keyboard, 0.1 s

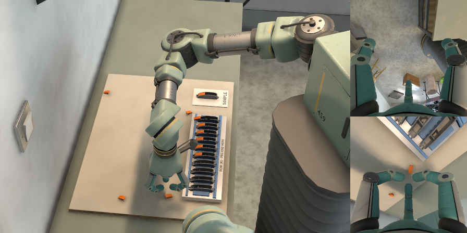R -33 1236 951, 0 100 0, 10 0 -100, 19, tips 0 -18 133, 15 9 133, -15 9 133. L 49 1007 496, 0 100 0, -31 0 95, 142, tips 0 82 147, 71 -41 147, -71 -41 147. Base. Camera 2113, -1 71 70, 100 1 0

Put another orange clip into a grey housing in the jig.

R> a1 f4 s1 e1 x1
